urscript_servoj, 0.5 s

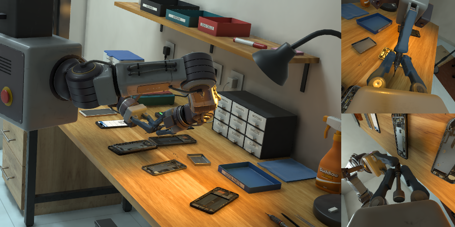R joints 111 43 39 94 0 -45 -18, 417 -119 119, -7 81 -58, 5 -57 -82, 12. L joints 90 19 55 89 -14 -14 86, 415 -88 109, 8 -94 -34, -100 -9 1, 12. Torso joints 402. Base. Camera -801 -1242 688, 71 63 -30, 69 -72 11
servoj([1.9361, 0.7480, 0.6836, 1.6453, 0.0064, -0.7773, -0.3226]) # right
rq_move(211) # right
servoj([1.5765, 0.3361, 0.9660, 1.5617, -0.2448, -0.2442, 1.4973]) # left
rq_move(211) # left
set_torso([0.402])
set_base([0.000, 0.000, 0.0000])

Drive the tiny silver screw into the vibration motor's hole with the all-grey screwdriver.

servoj([1.9348, 0.7480, 0.6854, 1.6453, 0.0056, -0.7731, -0.3206]) # right
rq_move(255) # right
servoj([1.5789, 0.3394, 0.9642, 1.5651, -0.2442, -0.2462, 1.4956]) # left
rq_move(255) # left
set_base([0.002, 0.009, 0.0380])
